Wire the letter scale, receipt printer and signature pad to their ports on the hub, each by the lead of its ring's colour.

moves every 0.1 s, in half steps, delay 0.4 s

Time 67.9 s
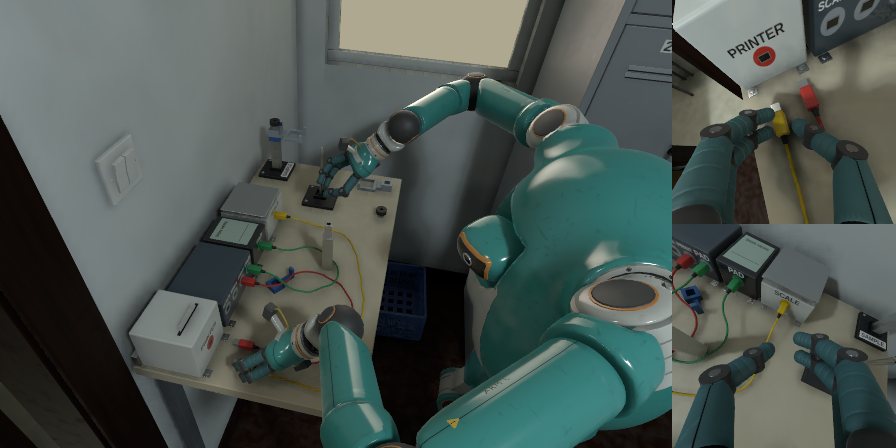C541 R501654462430571498476478594020t500481645i512518647m488519647e594614516 L469681358432572517551528581019t500518645i512482647m488482647e520609281

L499500498t500495500i500505500m500506500
Lt500499500i500505500m500501500
Li500505500
Li500505500
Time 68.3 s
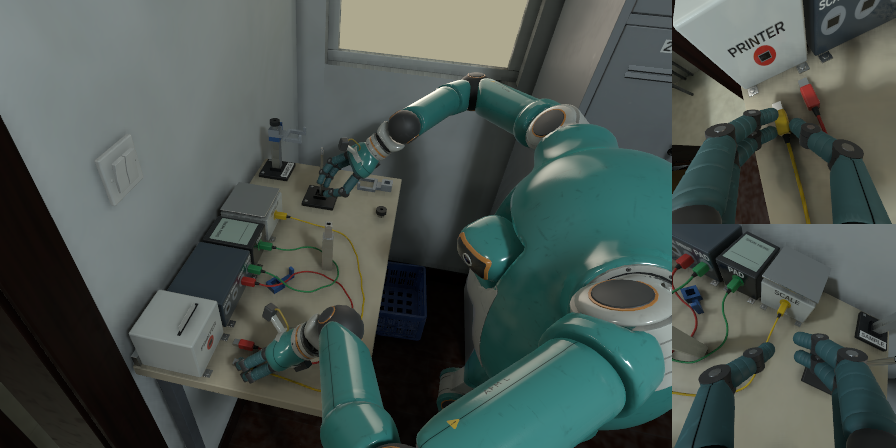C541 R501654462430571498476478594020t500481645i512518647m488519647e594614516 L469681358433572517551528581011t500515646i512486647m488486647e520609281

Lt500498499i500503500m500503499
Lt500485494i500509496m500513495
Lt500475487i500515492m500521491
Lt500474486i500517491m500522490
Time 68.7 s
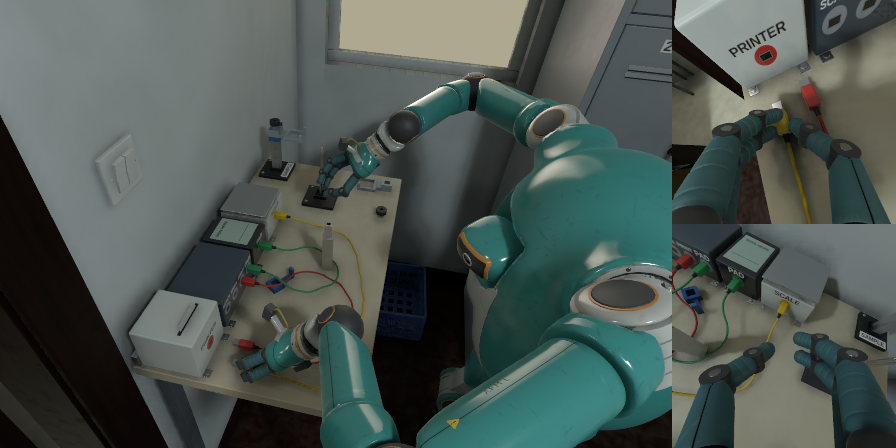C541 R501654461430571498476478594020t500481645i512518647m488519647e594614516 L469681358433572517551529581008t500514646i512491647m488486648e520609281

Lt500475485i500513493m500524488
Lt500479488i500509495
Lt500486493i500503498m500522490
Lt500490495i500501499m500520491
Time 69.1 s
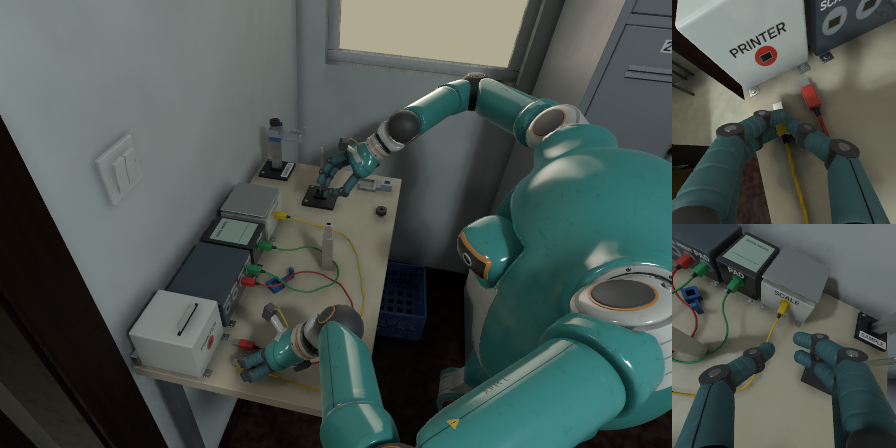C541 R501654462430571499476478594020t500481645i512518647m488519647e594614516 L469681358433572517551529581000t500509644i512501642m488486648e520609281

hold
L500498500
L500490500
L499478503
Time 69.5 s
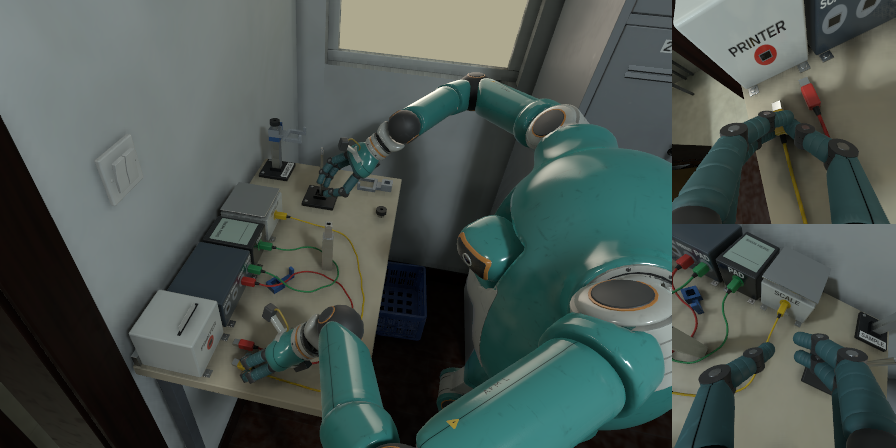C541 R501654461430571498476478594020t500481645i512518647m488519647e594614516 L469681358433572517551529581000t500508644i512502642m488485648e520609281

L498466510498498501500e493476508
L499454521495496503500e485472523
L504450543490494503500e472480551
L508454563487490505500e462490578
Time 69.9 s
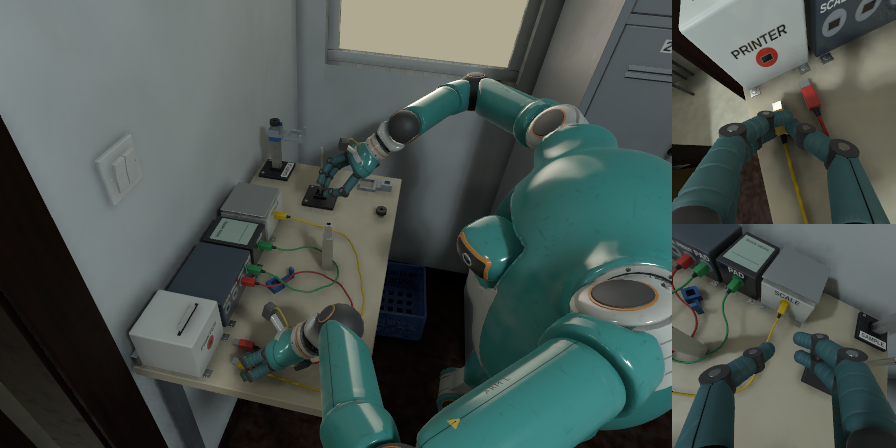C541 R501654461430571498476478594020t500481645i512518647m488519647e594614516 L469679358433572517551529581000t500509644i512501642m488486648e520608281

L510478576485490506500e460504600
L509498579485490506500
L502518564488492504500
L491526548493496504500
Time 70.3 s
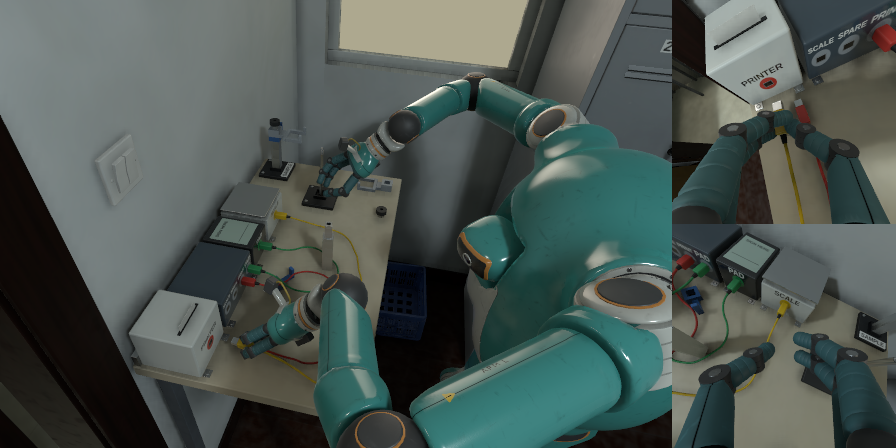C541 R501654461430571499476478594020t500481645i512518647m488519647e594614516 L469669365431571511547534582000t500509644i512501642m488486648e517603286

L486524530
L489518517498500501500
L493508508
hold
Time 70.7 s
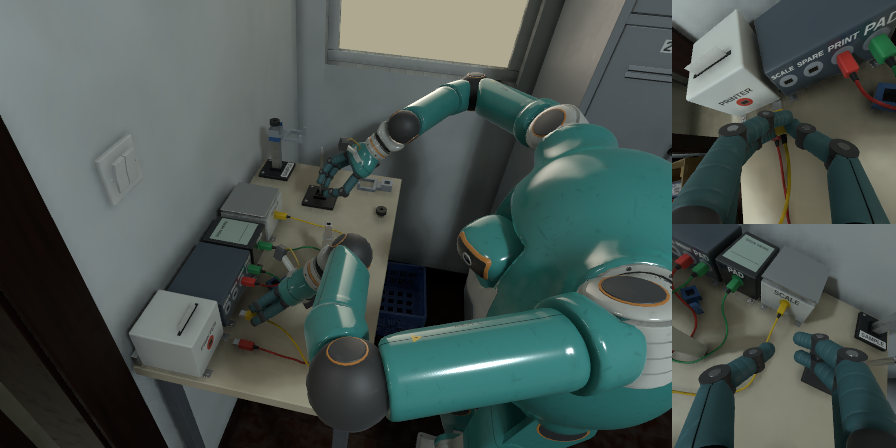C541 R501654462430571499476478594020t500481645i512518647m488519647e594614516 L470670380428570499541543581000t500509644i512501642m488486648e509606307

hold
hold
L494502505503494501500
L488502511504490500500t500489496m500520491
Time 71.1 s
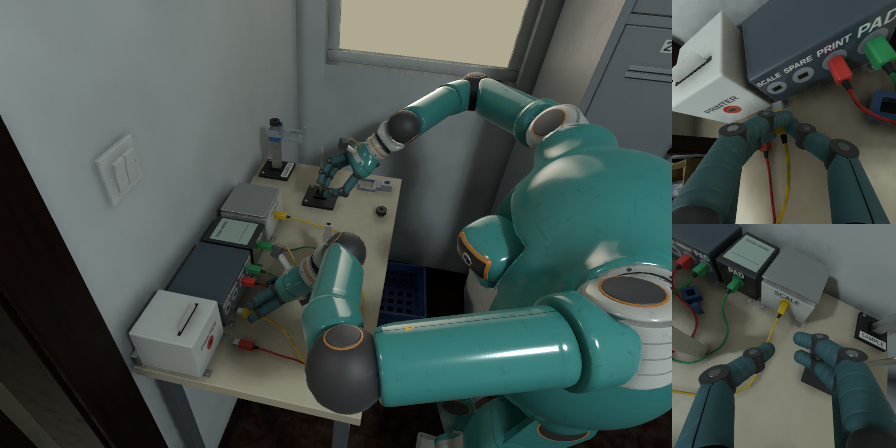C541 R501654461430571498476478594020t500481645i512518647m488519647e594614516 L468673383428569498540544580000t500509644i512501642m488486648e509609314

L487502509
L487500505
L488500502
L489500501
L492500502
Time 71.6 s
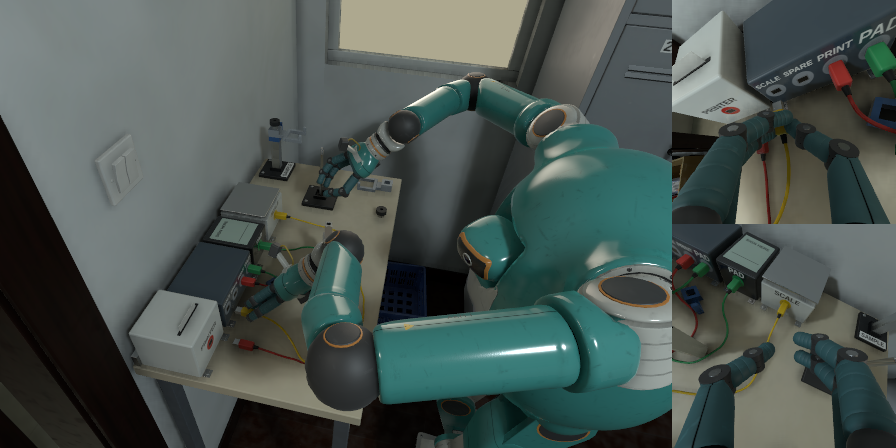C541 R501654461430571499476478594020t500481645i512518647m488519647e594614516 L467673384428569496537543583000t500509644i512501642m488486648e509610315

L492500502
L492500502
L491500500
L489500501
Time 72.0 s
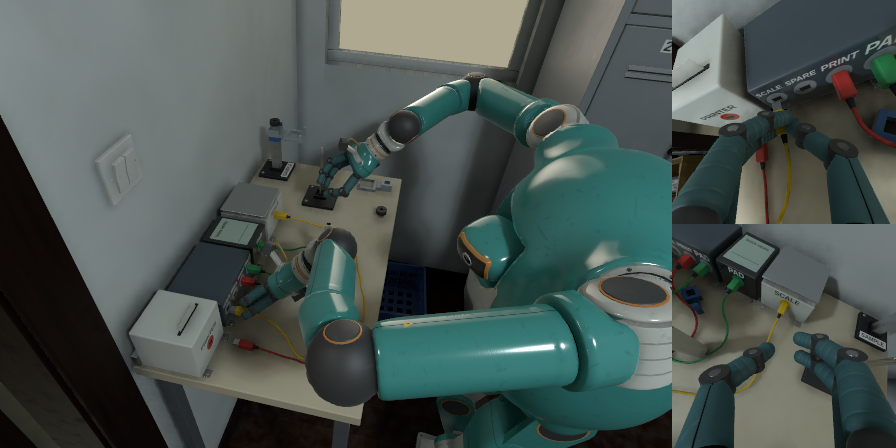C541 R501654461430571499476478594020t500481645i512518647m488519647e594614516 L464674385428569496537542583000t500510645i512501642m488486648e509610316

L489500501t500487494i500503499m500521490
Lt500484491i500505497m500524488
Lt500481490i500508496m500526487
L493500499t500478487i500510494m500529484
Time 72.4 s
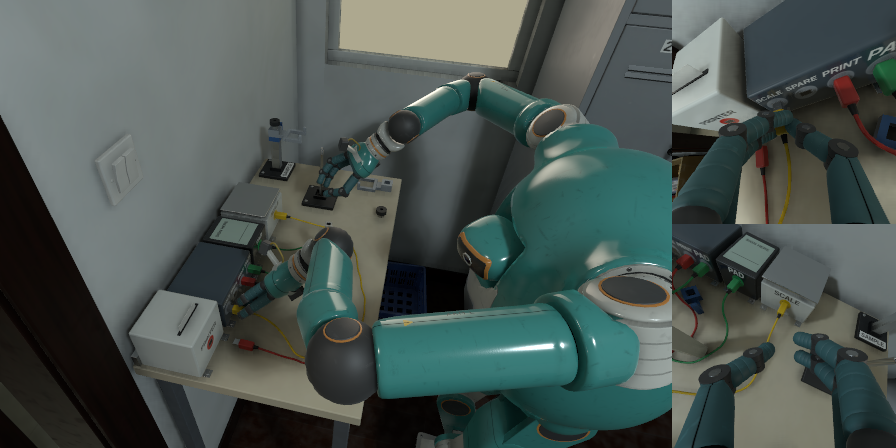C541 R501654462430571498476478594020t500481645i512518647m488519647e594614516 L462674385428570496537542583000t500510645i512501642m488486648e509610317

Lt500475485i500511493m500531482
Lt500473483i500513492m500533481
hold
L493500499500502500500m500534481
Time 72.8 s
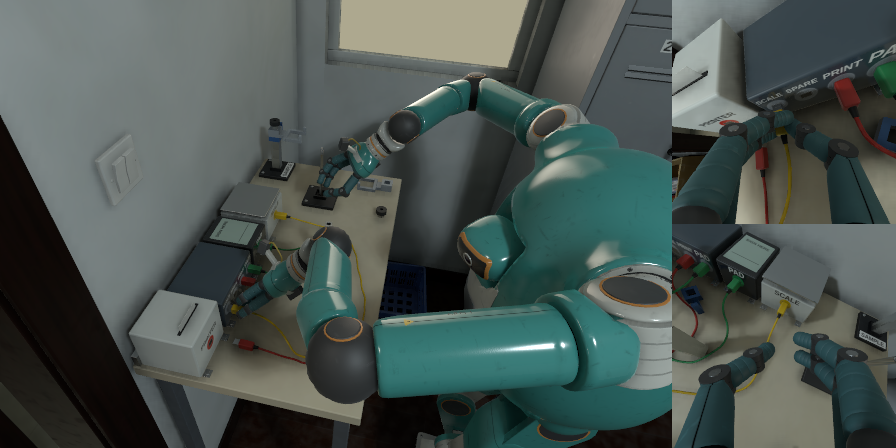C541 R501654461430571498476478594020t500481645i512518647m488519647e594614516 L462674385428570496537542583000t500509644i512502642m488486647e508610317

L488502499500504500500m500534480
L484502499501506502500
L482502500501506502500
L480504501500504500500
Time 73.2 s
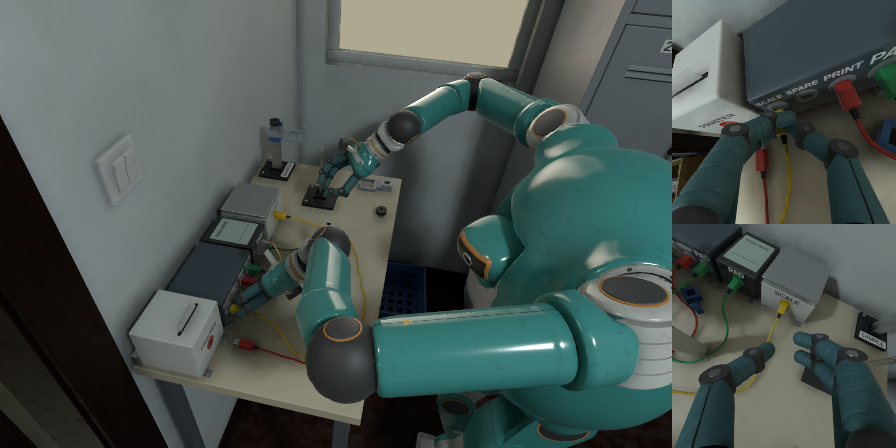C541 R501654461430571498476478594020t500481645i512518647m488519647e594614516 L461673385428570496537542583000t500508644i512505641m488486647e508610317

L480504501500504500500
L485504501
L484504499
hold
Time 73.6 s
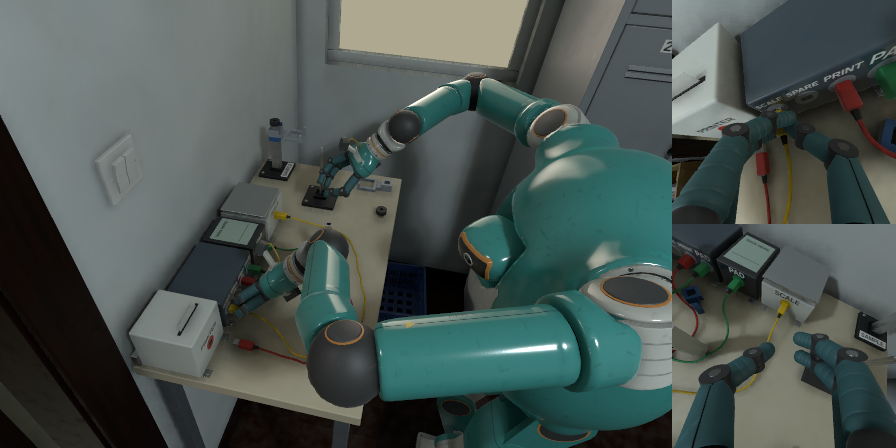C541 R501654461430571498476478594020t500481645i512518647m488519647e594614516 L460674385428570499540542582000t500508644i512505641m488486647e509610316

hold
L488502499499494503500t500474485
L496500500499488503500
L500498500
L504498498
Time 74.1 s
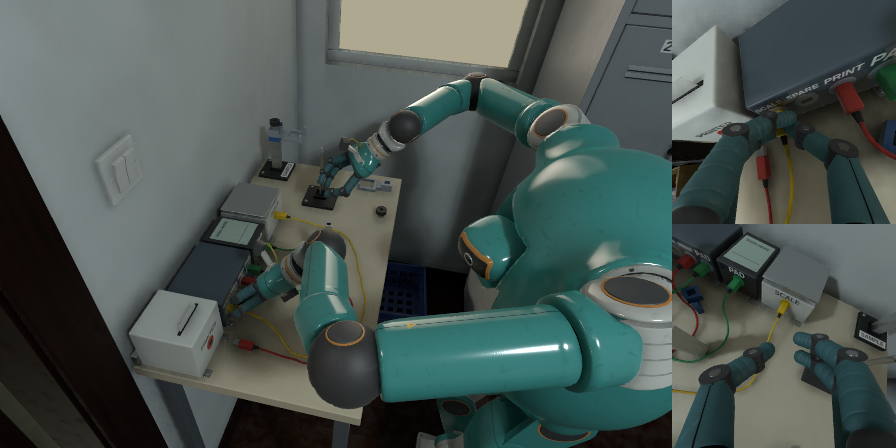C541 R501654461430571499476478594020t500481645i512518647m488519647e594614516 L460674386429570500541542581000t500508644i512505640m488486647e509610315

hold
L504500498500498500500t500479489i500507496m500531483
Lt500480489
L504500498t500477487i500509495m500533482
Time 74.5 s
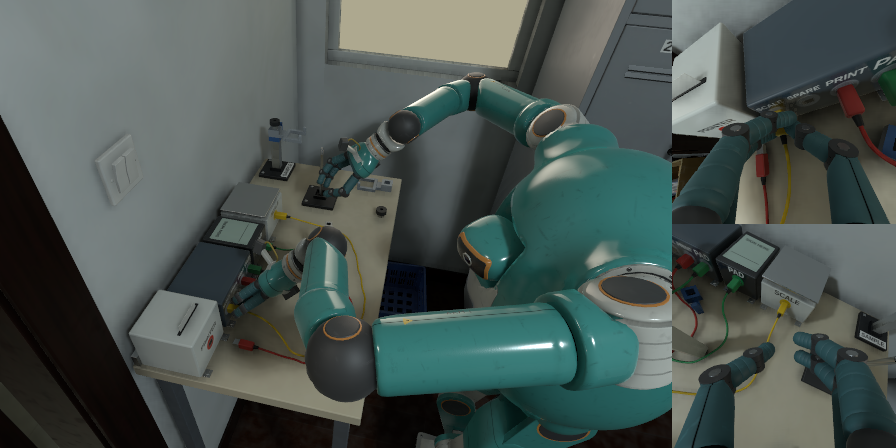C541 R501654462430571498476478594020t500481645i512518647m488519647e594614516 L460674386428570496537542583000t500508644i512505640m488486647e508610317

Lt500473484i500511492m500535479
hold
Lt500480489i500509495m500527486
L501500497t500493497i500503499m500510496
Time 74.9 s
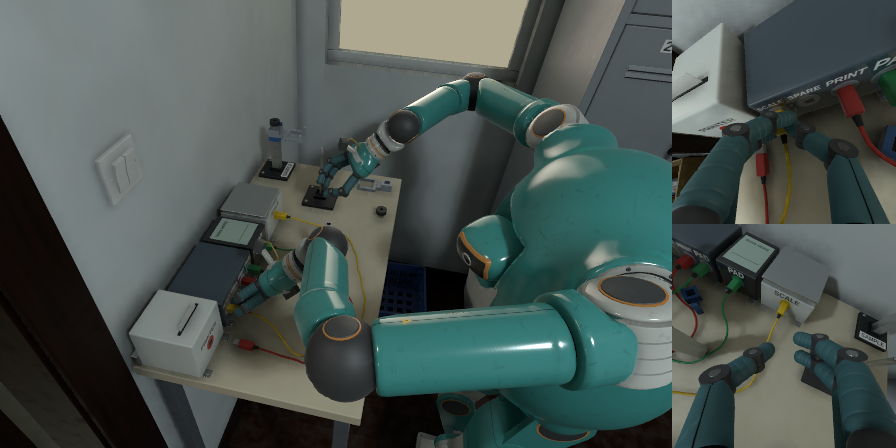C541 R501654462430571498476478594020t500481645i512518647m488519647e594614516 L460674386428569496536542583000t500508644i512505640m488486647e508610317

Lt500501500i500499500m500499500
Lt500502500i500498500m500498500
Lt500503500i500496500m500497500
Lt500504500i500495501m500497500
L500498500t500506500i500485503m500495499
L504490498t500506500i500484504m500498499
L510478497i500484504m500500499
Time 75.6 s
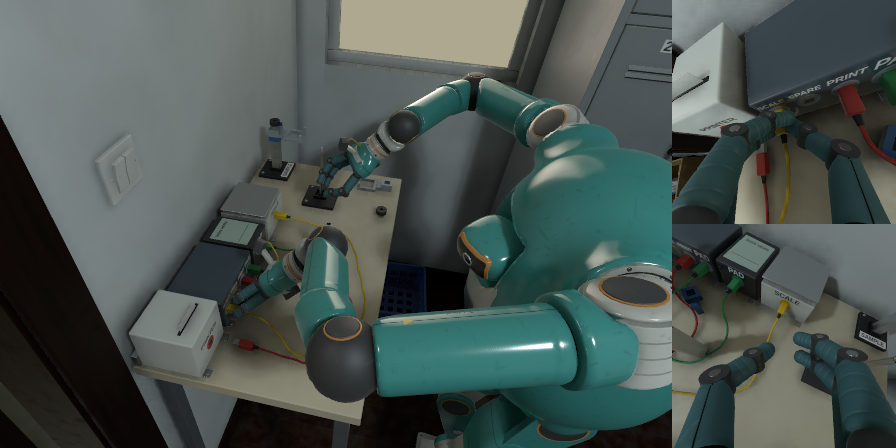C541 R501654462430571498476478594020t500481645i512518647m488519647e594614516 L460673385428569496536542583000t500511645i512503641m488483648e508610317

L518464495t500503501i500490503m500502500
L524456494502502499500i500494502
L530460480505504497500
L534474462510508497500
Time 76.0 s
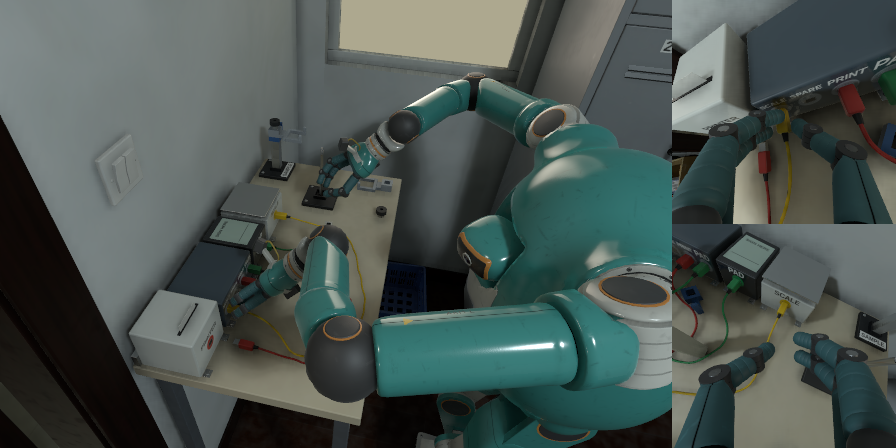C541 R501654461430571498476478594020t500481645i512518647m488519647e594614516 L461672385428569496536543583015t500517645i512490644m488480647e508610317

L527500448516512496500
L518524443518514495500
L511526456513512495500
L507516474509508495500
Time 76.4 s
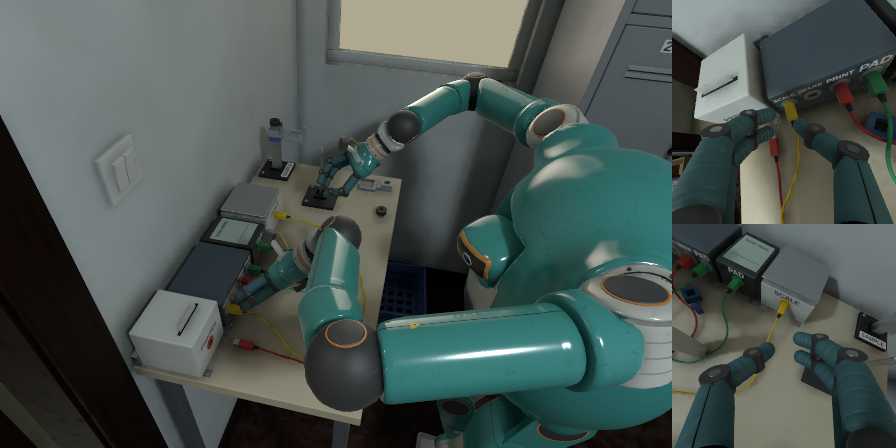C541 R501654462430571498476478594020t500481645i512518647m488519647e594614516 L466663382429570500538540583020t500519646i512483646m488482647e509605312

L503508489
hold
hold
hold
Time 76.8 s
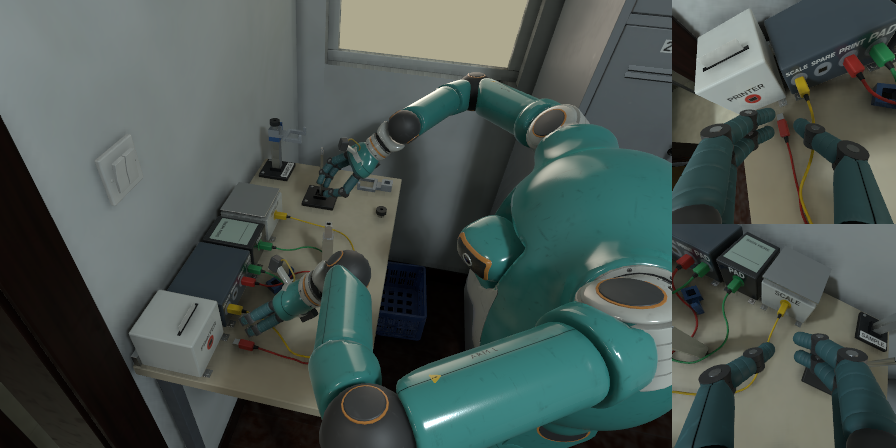C541 R501654461430571498476478594020t500481645i512518647m488519647e594614516 L470667372431571514547529583020t500519646i512482646m488482647e513605294

L495510498
L488524495
L485540492
L483546493501498502500
L489544497
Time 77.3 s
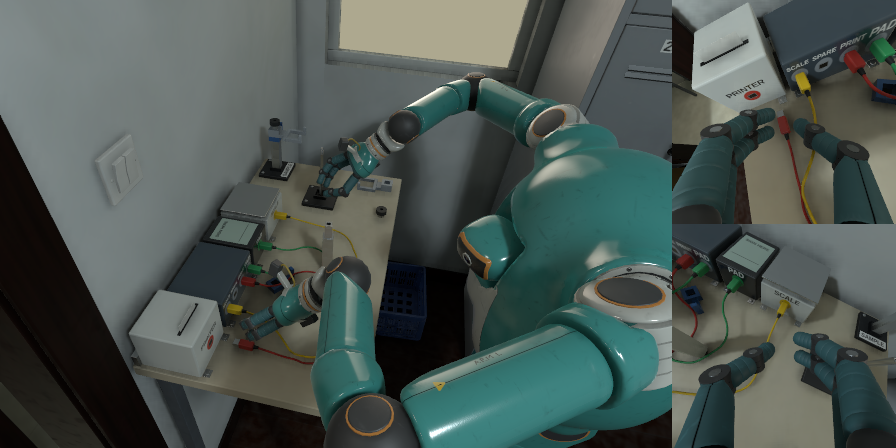C541 R501654462430571498476478594020t500481645i512518647m488519647e594614516 L470668371432571515548528583020t500519646i512482646m488482647e515605291

L497536499500500500500
L500526500e498508505
L502518499
L500510500
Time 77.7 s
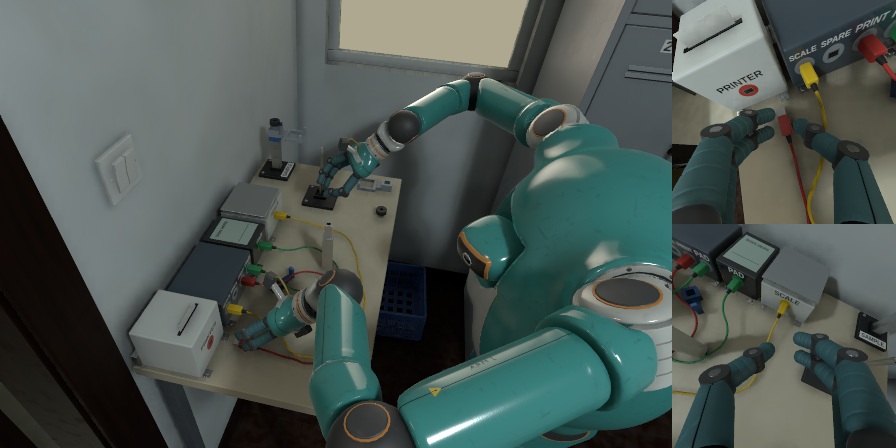C541 R501654461430571498476478594020t500481645i512518647m488519647e594614516 L467675370431571514547528584020t500519646i512482646m488482647e515610291

hold
hold
Lt500503501
Lt500499501i500504500m500505500
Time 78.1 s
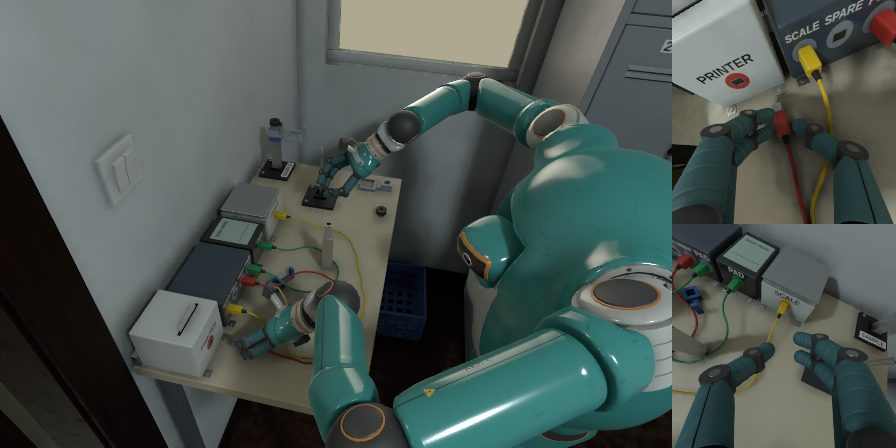C541 R501654461430571498476478594020t500481645i512518647m488519647e594614516 L467681370431571515547528584019t500518645i512482646m488482647e515612292

L498504496t500497501
L497500495i500504500m500506500
L497500495t500497500i500505500m500506499
Lt500501500m500506499
Li500505500m500501499
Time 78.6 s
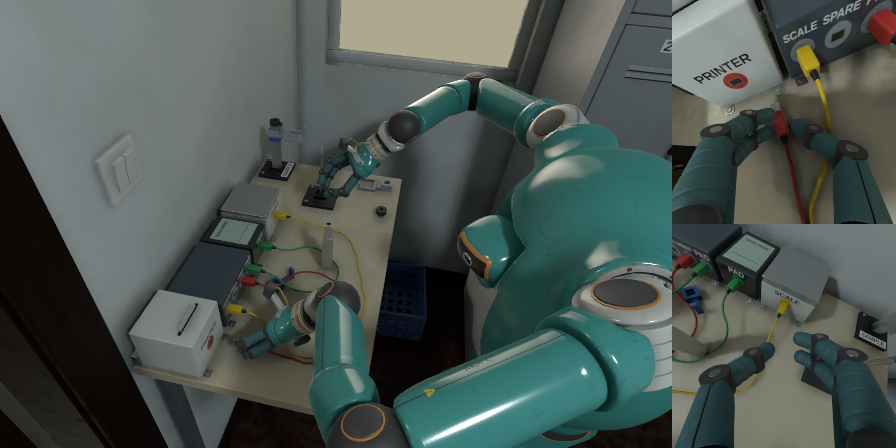C541 R501654462430571498476478594020t500481645i512518647m488519647e594614516 L467681370431571515547528584017t500517645i512483646m488482647e515613292

Li500505500
Li500505500
Li500505500
Li500505500
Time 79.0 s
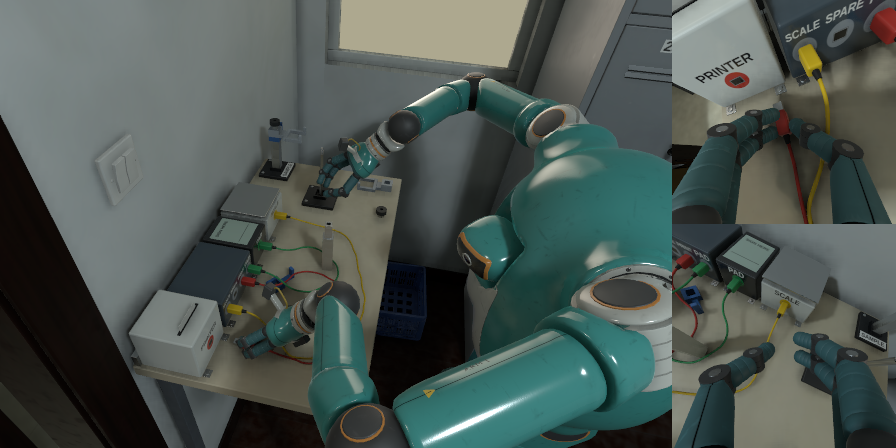C541 R501654461430571498476478594020t500481645i512518647m488519647e594614516 L467681370431571515547528584010t500514645i512488646m488487647e515612292

Li500506499
Li500506499
Li500502499
Lt500487495i500510495m500510496
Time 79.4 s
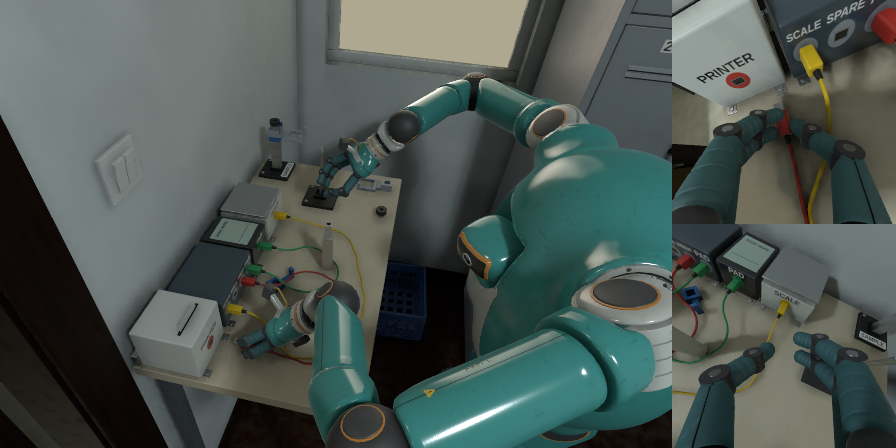C541 R501654461430571499476478594020t500481645i512518647m488519647e594614516 L467681369431571514547529584009t500516645i512492647m488487646e515612292

Lt500475487i500519489m500520491
Lt500467480i500526484m500526487
Lt500470481i500521487
L500500500t500474483i500514491m500526487
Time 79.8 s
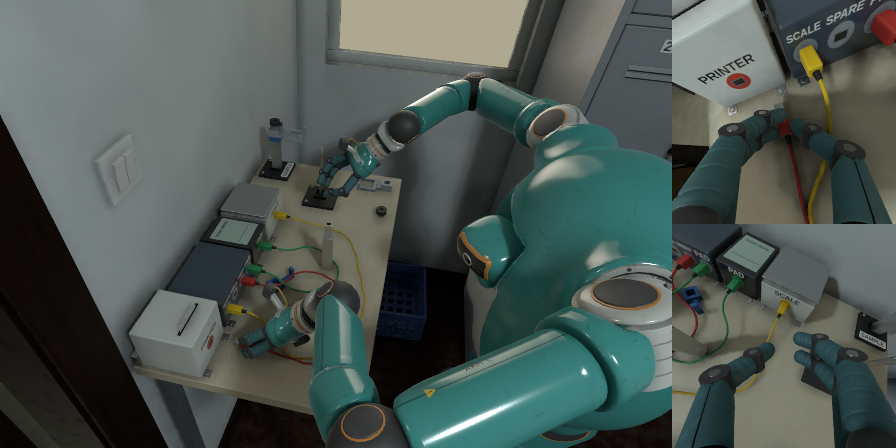C541 R501654461430571499476478594020t500481645i512518647m488519647e594614516 L467680369431571514547529584007t500516645i512495647m488487646e515612292

L500492500t500473483i500514491m500528486
L499480498t500475485i500513492m500526487
L497464495498500501500t500480489i500509495m500522489
L494458488496500502500t500486493i500505498m500518492
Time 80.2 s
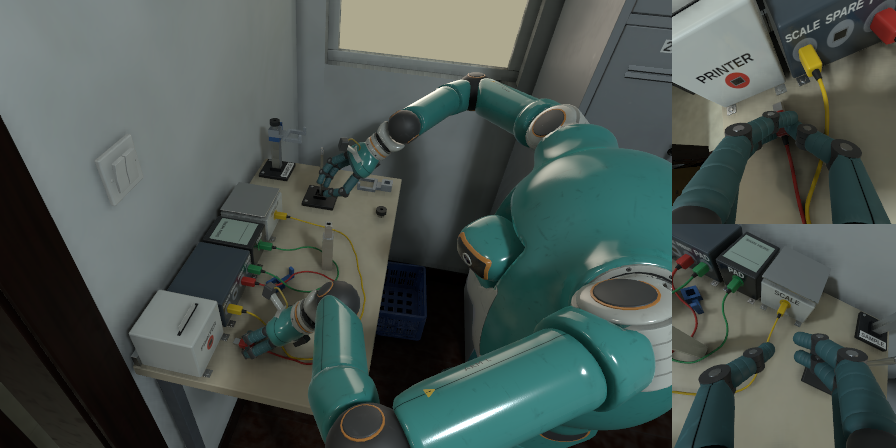C541 R501654462430571498476478594020t500481645i512518647m488519647e594614516 L467681370431571514547528584000t500509643i512506641m488487647e515612292

L488464472495500503500t500490496i500502500m500514495
L483478459493498504500i500502499m500514494
L486496464
L492510480
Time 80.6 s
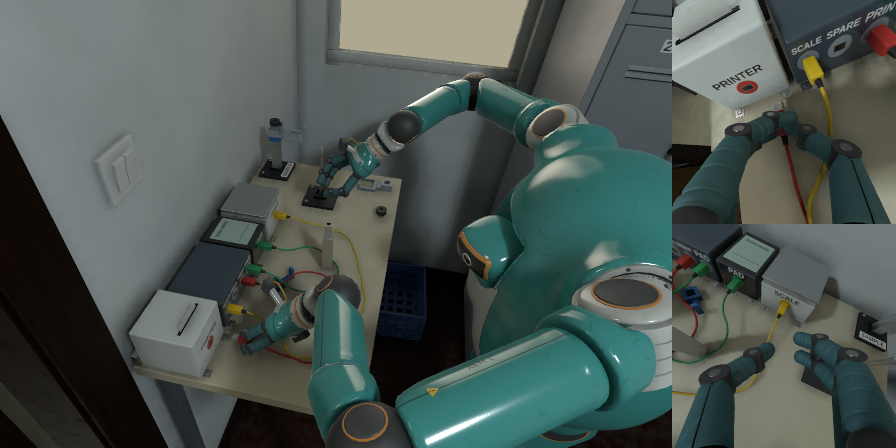C541 R501654461430571498476478594020t500481645i512518647m488519647e594614516 L467675369431571514547529583000t500509643i512506642m488486647e515610291

L497508490t500487494i500504498m500515494
L499502498
hold
hold
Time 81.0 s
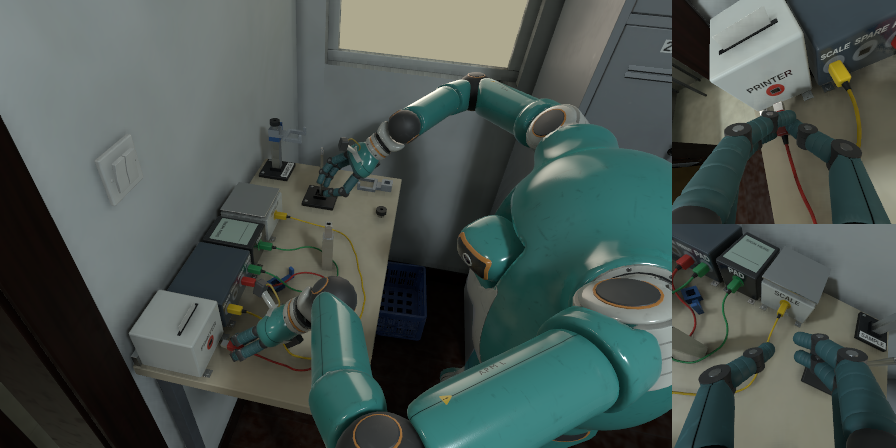C541 R501654461430571498476478594020t500481645i512518647m488519647e594614516 L464672361430570511546533583000t500510644i512505643m488486647e516605287

hold
hold
hold
L501500502
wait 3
L496500505494496501500
L490502512489490501500
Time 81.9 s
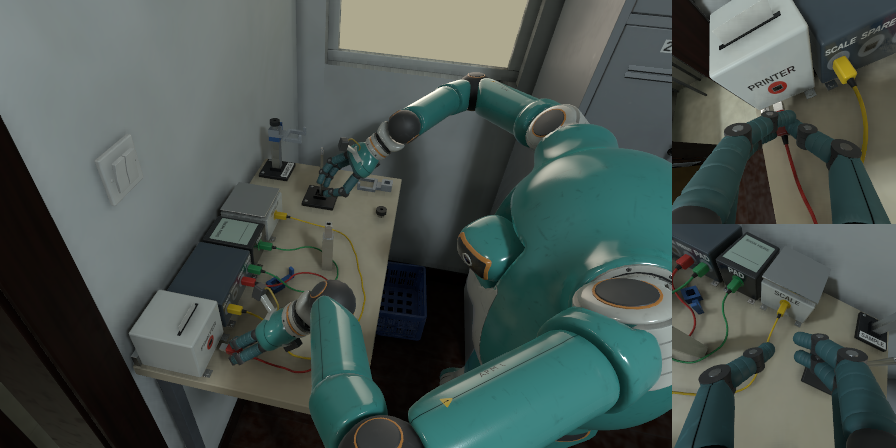C541 R501654461430571498476478594020t500481645i512518647m488519647e594614516 L464673361430570511546533583000t500510644i512504643m488486647e517606286

L490502514488488499500
L490502512488488499500
L489498508
L488500504
L488500502
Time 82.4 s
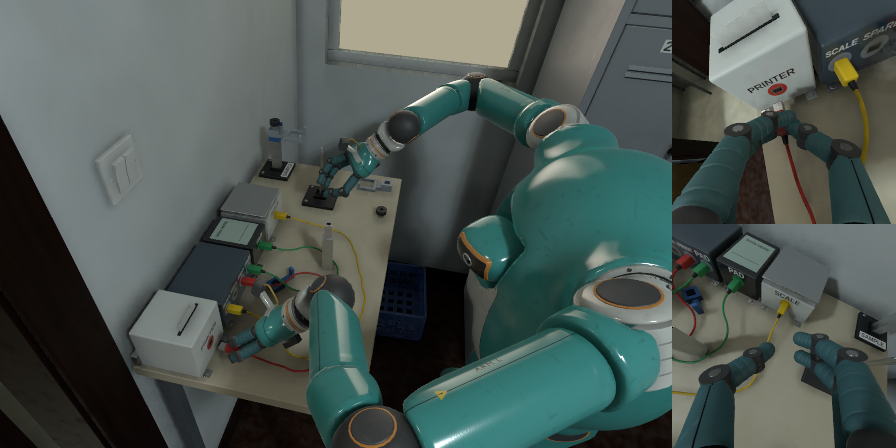C541 R501654461430571499476478594020t500481645i512518647m488519647e594614516 L463673362429570506543537583000t500510644i512504643m488486647e515606290

L490500503
L490500503
L492500502
L492500502
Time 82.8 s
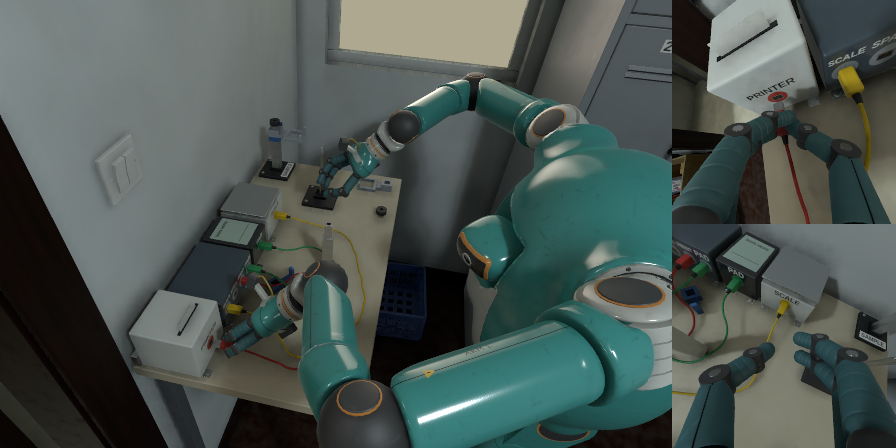C541 R501654461430571498476478594020t500481645i512518647m488519647e594614516 L460673364429571498538541583000t500510644i512504643m488486647e513607296

L489500501
L489500501
L489498501t500484492i500507496m500517493
L489500501t500481490i500509495m500520492
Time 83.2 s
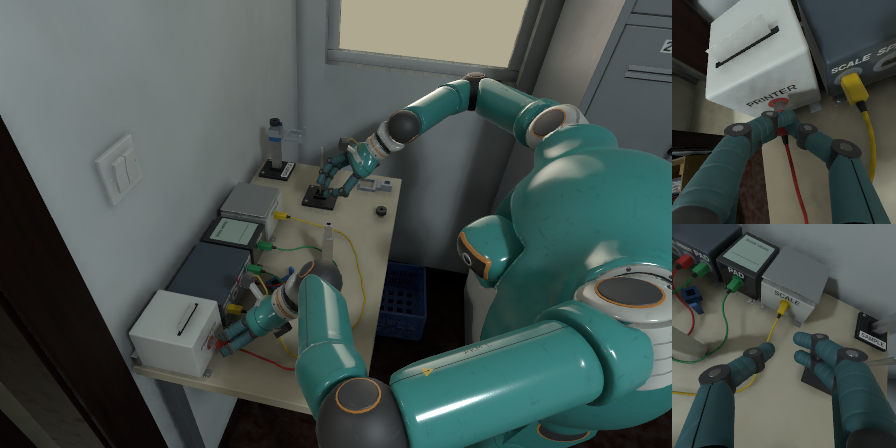C541 R501654462430571498476478594020t500481645i512518647m488519647e594614516 L458673364429571498538541583000t500510644i512504643m488486647e512607296

Lt500478487i500511493m500522490
Lt500475485i500513492m500525488
Lt500473483i500515490m500527486
Lt500472482i500516490m500529485
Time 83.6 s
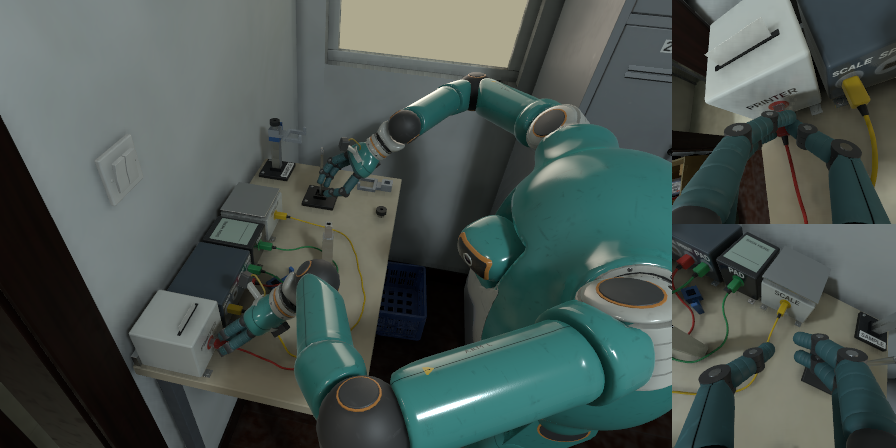C541 R501654461430571498476478594020t500481645i512518647m488519647e594614516 L457673365430571498539540583000t500510644i512505643m488486647e512607297

L491500500500502500500i500515490
L487500500500504500500
L482502500501506502500
L480504501501506502500
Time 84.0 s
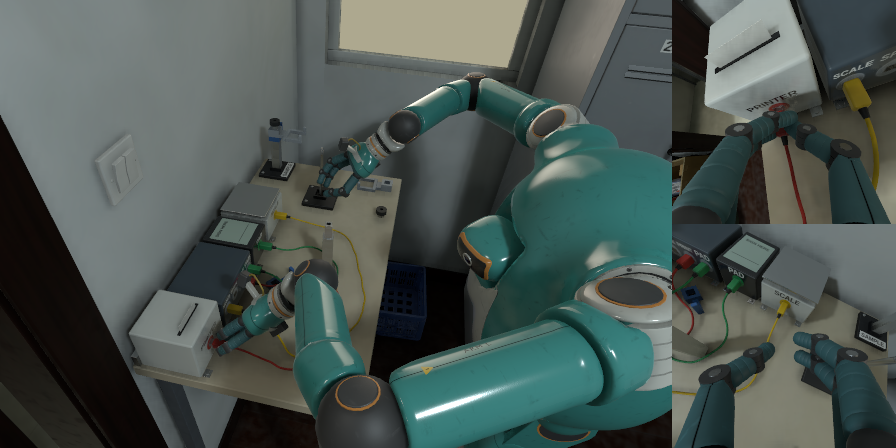C541 R501654461430571499476478594020t500481645i512518647m488519647e594614516 L457673365430571498539540583000t500509643i512506642m488486647e512607297

L476504501501506502500
L474504502
hold
L476502501499502503500
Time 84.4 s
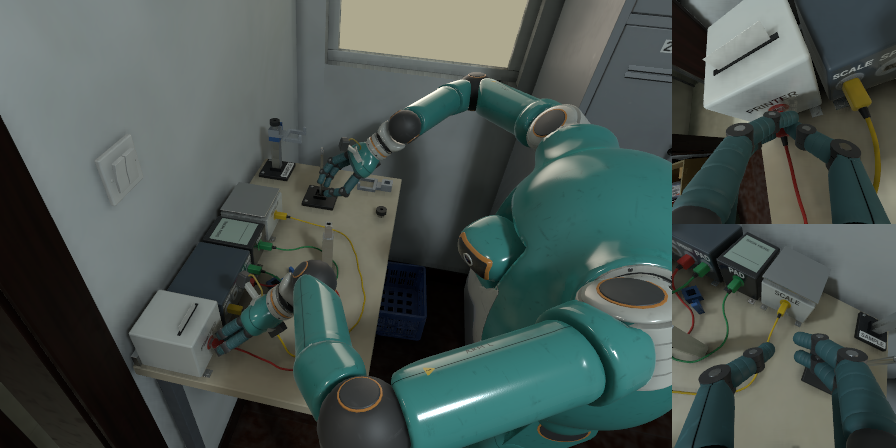C541 R501654461430571498476478594020t500481645i512518647m488519647e594614516 L456673365430571500541540582000t500508643i512507641m488486647e512607296

hold
hold
L487502500501494502500
L493500499501488502500
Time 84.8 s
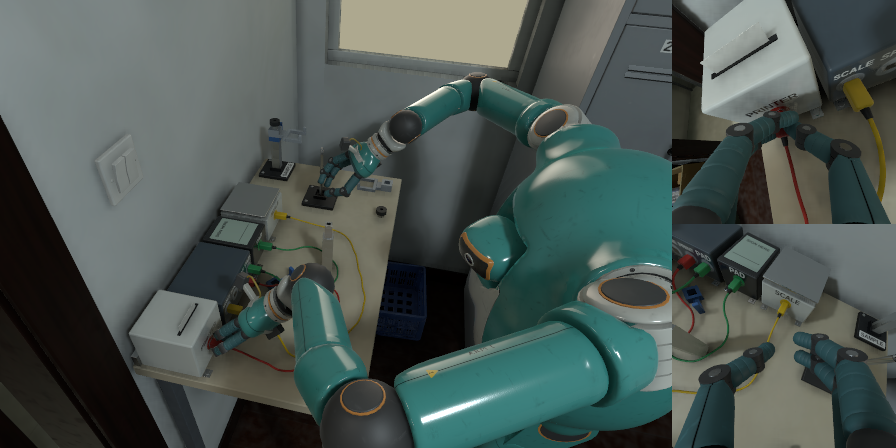C541 R501654461430571499476478594020t500481645i512518647m488519647e594614516 L455673365430571502543540581000t500508642i512507641m488486647e513607296

L497498499
L502496499501496502500
hold
L501498497
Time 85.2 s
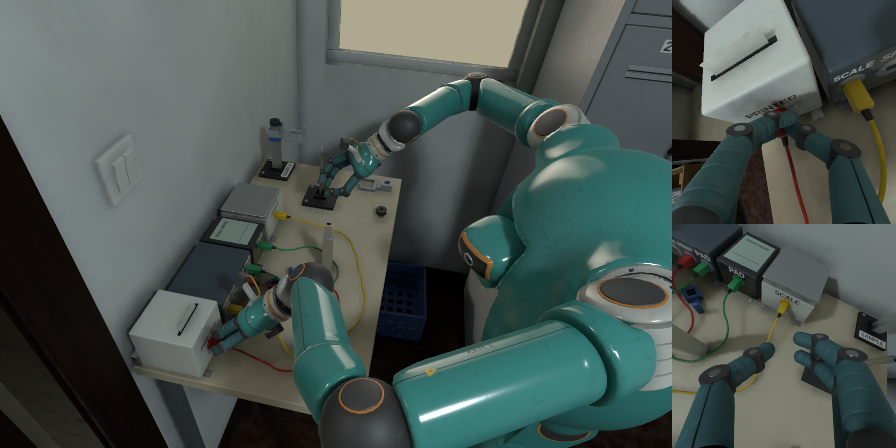C541 R501654461430571499476478594020t500481645i512518647m488519647e594614516 L455673365430571501542541581000t500508643i512507641m488486647e512607297

L501498497500500500500
hold
hold
Lt500486493i500507496m500516494
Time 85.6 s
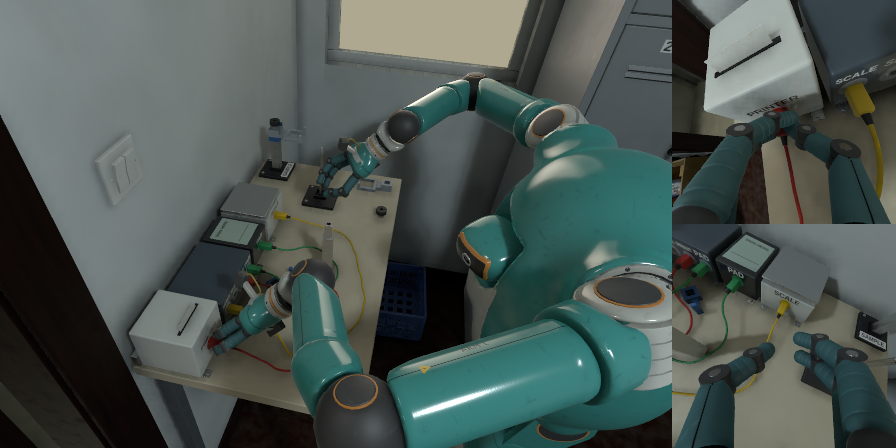C541 R501654462430571498476478594020t500481645i512518647m488519647e594614516 L455673365429570498538541583000t500509643i512507641m488486647e512608297

L499498498t500499500i500501500m500501500
Lt500501500i500499500m500499500
Lt500502500i500498500m500497500
Lt500502499i500496499m500496499
Lt500508500i500486502m500492499
L504494498t500518501i500471504m500485499e500488500
L510482497t500518502i500472505m500487500
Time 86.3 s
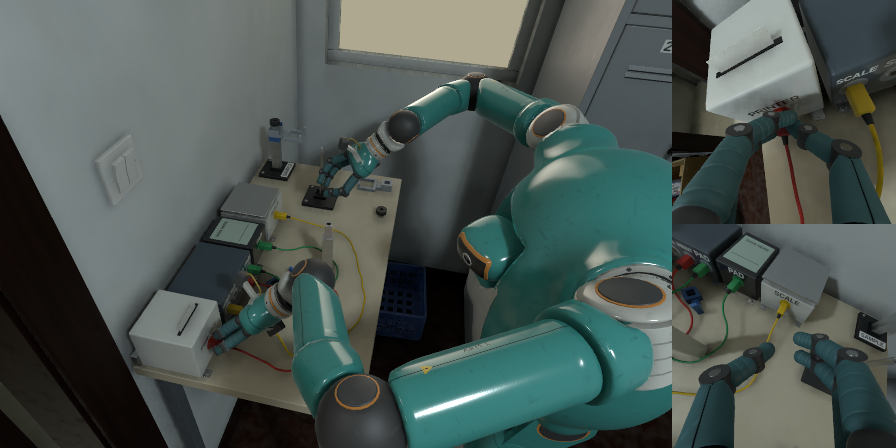C541 R501654462430571498476478594020t500481645i512518647m488519647e594614516 L455673365429570498538541583000t500511644i512506642m488485648e512607297

L517468498t500512501i500476503
L522462495i500486501m500497500
L529452491t500502500
L536450483504504498500
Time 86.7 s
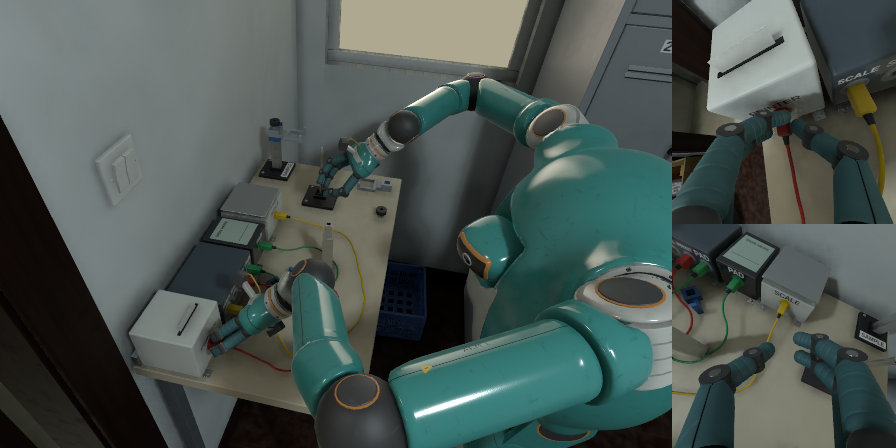C541 R501654461430571498476478594020t500481645i512518647m488519647e594614516 L455672364429570498538541583015t500519644i512495643m488478647e512606297

L540460473509512495500
L542474464513520495500
L542482460518524495500
L541486458518524495500
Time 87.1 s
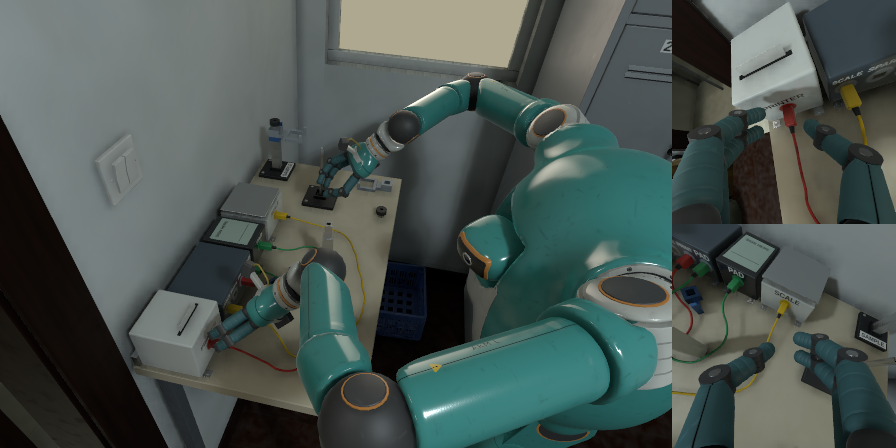C541 R501654461430571498476478594020t500481645i512518647m488519647e594614516 L460664363429570498538541583043t500531645i512471646m488470647e513601294

L539486462516522496500
L533490469513520495500
L522494477510514497500
L511496487506508499500
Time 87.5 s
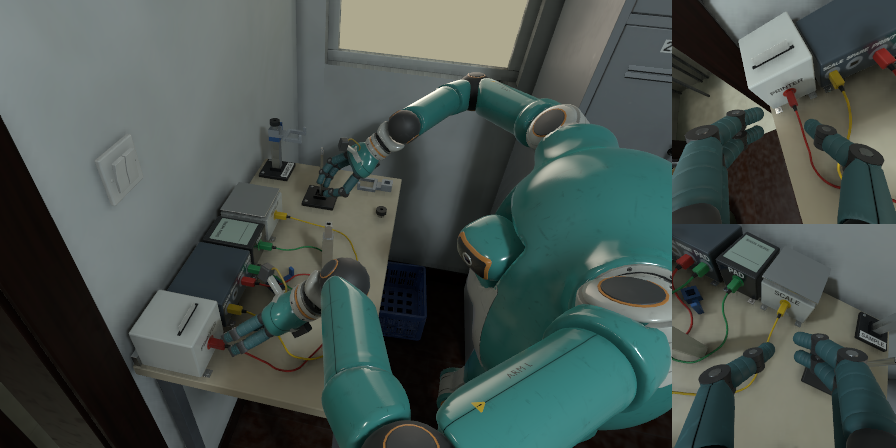C541 R501654461430571498476478594020t500481645i512518647m488519647e594614516 L470656355432571517552530580044t500531645i512470646m488470647e526594273

L506498495
hold
hold
hold
